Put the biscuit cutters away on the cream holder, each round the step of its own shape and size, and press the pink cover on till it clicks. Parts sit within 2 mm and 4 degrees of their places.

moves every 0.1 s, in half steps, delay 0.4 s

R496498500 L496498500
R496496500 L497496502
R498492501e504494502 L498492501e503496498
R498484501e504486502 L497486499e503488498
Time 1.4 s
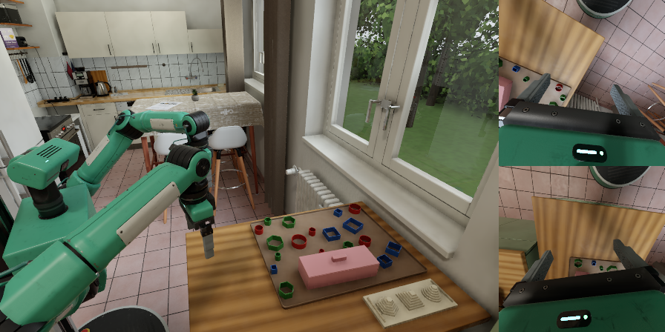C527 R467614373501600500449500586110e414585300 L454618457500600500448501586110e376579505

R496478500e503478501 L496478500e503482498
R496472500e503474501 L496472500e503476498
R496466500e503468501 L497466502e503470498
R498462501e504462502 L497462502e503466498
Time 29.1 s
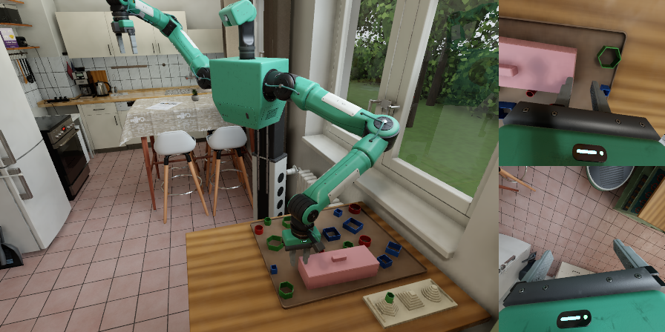C527 R362514571500600500575500434110e390485657 L534668403500600500402500482032e606576450

L494524506
hold
hold
L501498502
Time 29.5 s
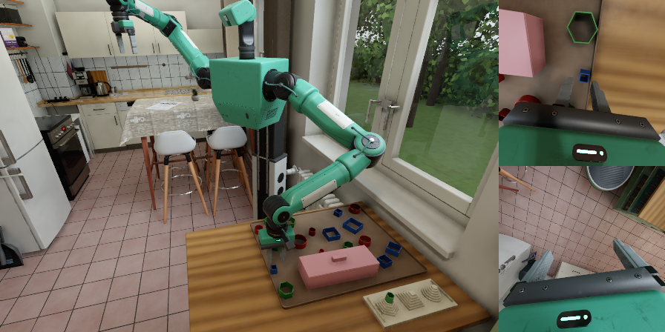C527 R362514571500600500575500434110e390485657 L518675410500600500401500484032e597589450

L501500502
L501512502
L503526501
L503528501
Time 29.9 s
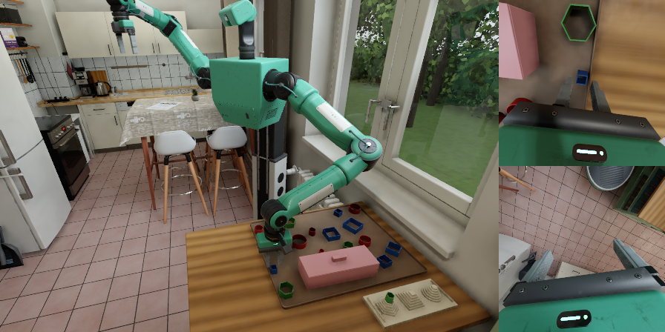C527 R362514571500600500575500434110e390485657 L517678410500600500401500484032e596592450

L501520502
L501510502500502500500
L501504502
hold
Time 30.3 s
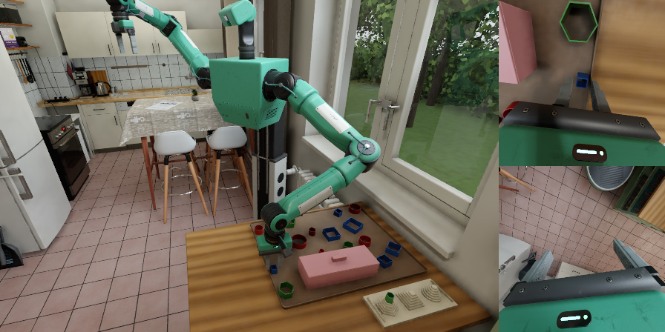C527 R362514571500600500575500434110e390485657 L518682410500600500401500484032e595593450

L500500500
L500500500500500500481
L501498502
hold
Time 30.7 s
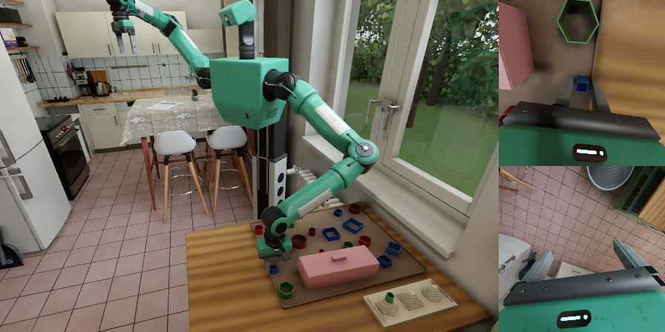C527 R362514571500600500575500434110e390485657 L518684410500600500401500485032e594595451

hold
L501494502
L507466503
L515436502
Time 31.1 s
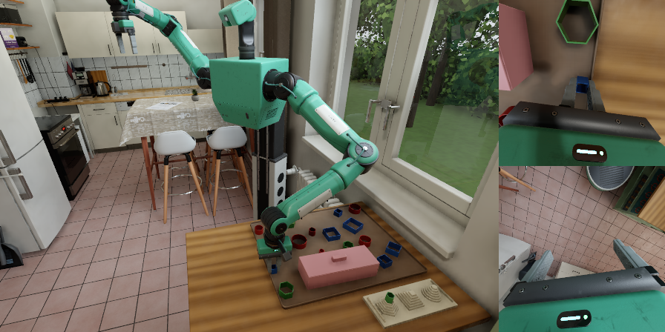C527 R362514571500600500575500434110e390485657 L517685410500600500401500485019e594595451

L536420502500498500500
L556420504
L575432504501498502500
L587450501501496502500
L594464497
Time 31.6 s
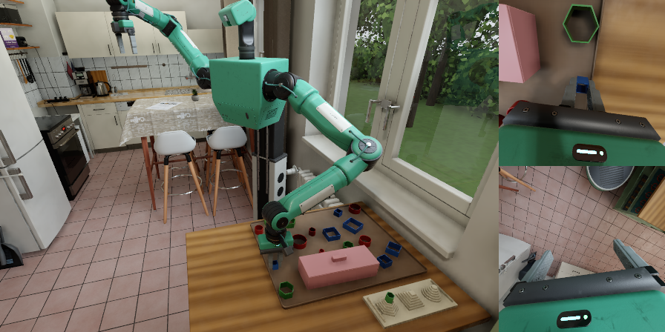C527 R362514571500600500575500434110e390485657 L519677410500600500401500485019e597590450

L597476495500498500500
L602484490500498500500
L602490488502498499500
L600496484502496499500
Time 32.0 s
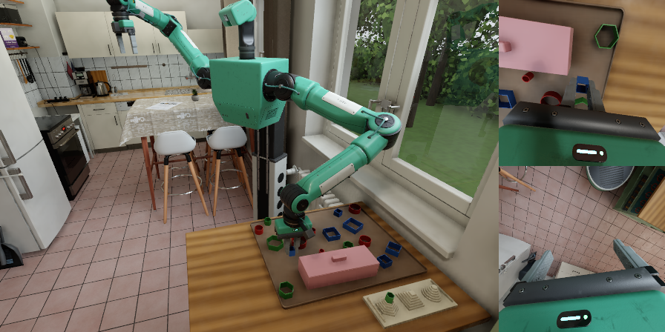C527 R362514571500600500575500434110e390485657 L535663410500600500402500483019e609569451

L600498480
L601498474
L599498471499498498500
L598498469499496498500
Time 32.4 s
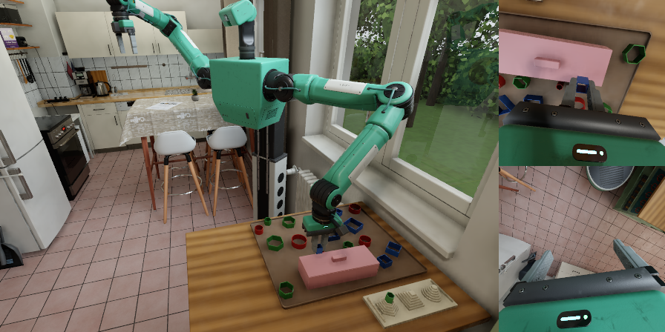C527 R362514571500600500575500433110e390485657 L557659408500600500402500481019e614547453

L594498467
L593500460500498500500
L591504457
L592508454499498498500
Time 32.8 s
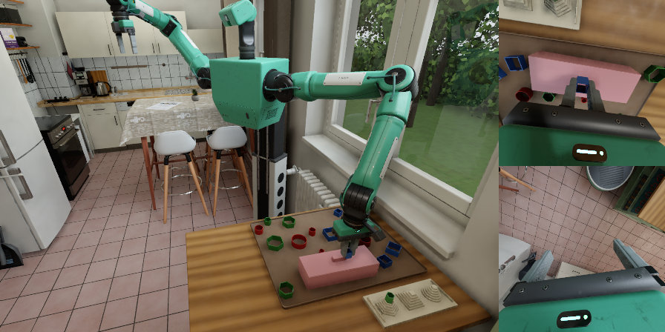C527 R362514571500600500575500434110e390485657 L579659401500600500402500479019e614536454

L585514451499496498500
L579524453
L571534455499498498500
L544542471
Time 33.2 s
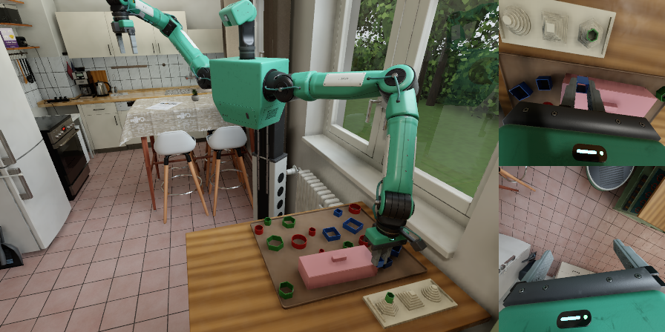C527 R362514571500600500575500434110e390485657 L600660392499600501403500478019e615538454

L519544489
L504526500
hold
hold
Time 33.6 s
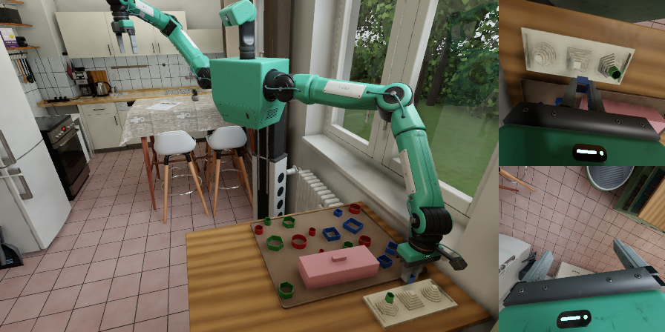C527 R362514571500600500575500434110e390485657 L617665381500600501403500475019e614552453

hold
L499504503499500503500
L499510503499500505500
L499512503
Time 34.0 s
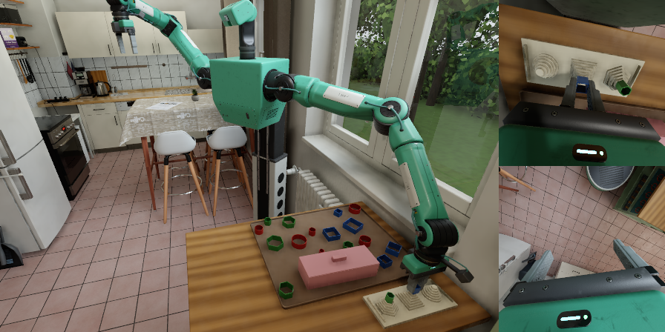C527 R362514571500600500575500434110e390485657 L620672379500600500403500475019e613560453

L499510503
R499500505 L499506503
L501504502
hold
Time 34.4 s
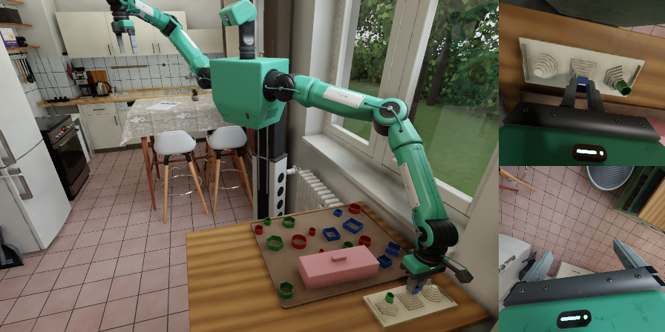C527 R362514571500600500575500434110e390485657 L620673379498600500403498475019e613562453

L499498503
hold
hold
L500498504500500500510
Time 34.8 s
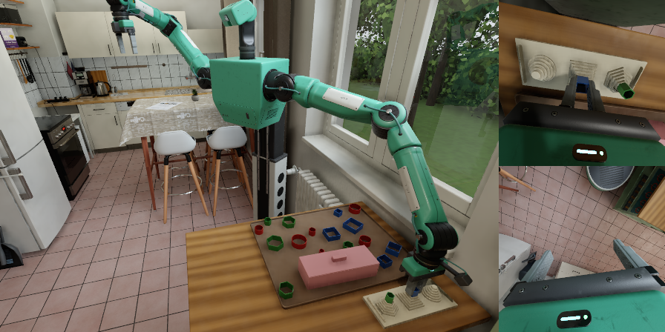C527 R362514571500600500575500434110e390485657 L620676379498600500403498475019e612564453

hold
L499498503
hold
L499492503
L495468508
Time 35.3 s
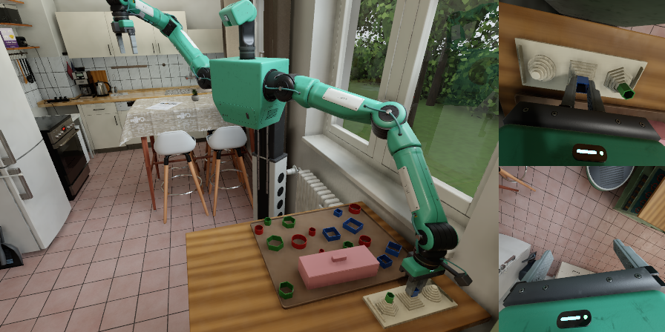C527 R362514571500600500575500434110e390485657 L620676379498600500403498475028e612564453

L486442515
L462440534500504500500
L440456555500508500503
L428472567500508500500
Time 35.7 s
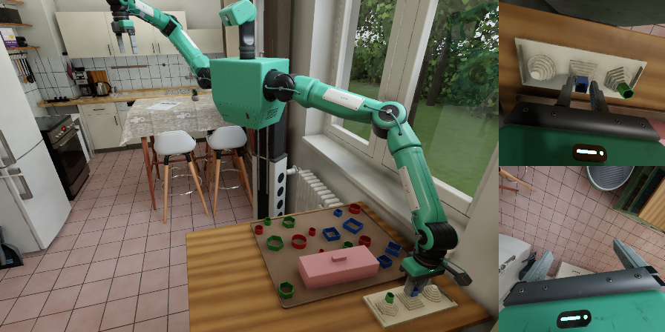C527 R362514571500600500575500434110e390485657 L619675379498600500403498475029e612564453

L426486568501508502500
L424494567501508502500e502462508
L426498568500508500500e500472504
L424498567500510500500e496474500
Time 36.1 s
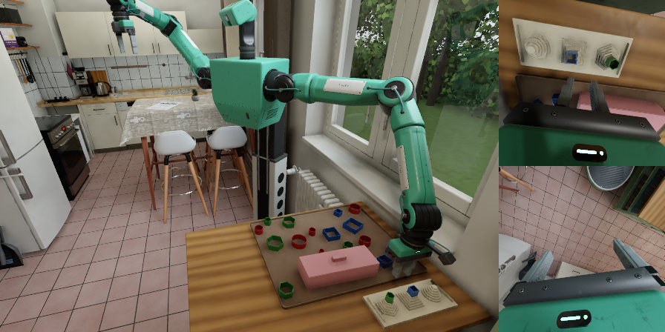C527 R362514571500600500575500434110e390485657 L610664388499600499402499479032e615545454

L426498568500510500500e493480497
L425498569501508502500e492484495
L424498567501508502500
L426504568502508499500
